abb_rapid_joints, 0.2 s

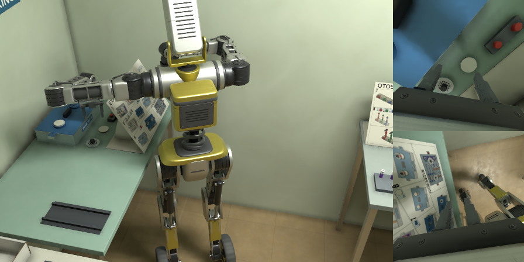R joints 85 8 -83 111 -92 97 -53, 300 40 1021, 0 0 -100, -40 -92 0, 26. L joints 82 91 -101 117 -101 71 31, 326 415 914, 5 1 -100, 6 -100 -1, 70. Torso joints 463. Base. Camera -1438 293 2105, 78 -17 -61, -23 -97 -1
T_ROB_R: MoveAbsJ [85.4,7.8,-83.4,111.4,-92.0,97.2,-53.1], vmax, fine, tool0;
T_ROB_R: g_MoveTo 25.8;
T_ROB_L: MoveAbsJ [81.7,91.0,-100.8,116.8,-100.7,70.9,31.4], vmax, fine, tool0;
T_ROB_L: g_MoveTo 69.7;
Set_torso [462.5];
Set_base [0.0,0.0,0.0];

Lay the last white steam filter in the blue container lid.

T_ROB_R: MoveAbsJ [85.4,7.8,-83.4,111.4,-92.0,97.2,-53.0], vmax, fine, tool0;
T_ROB_L: MoveAbsJ [79.1,85.9,-102.0,117.4,-101.9,70.1,37.3], vmax, fine, tool0;
Set_base [-0.1,0.0,0.0];
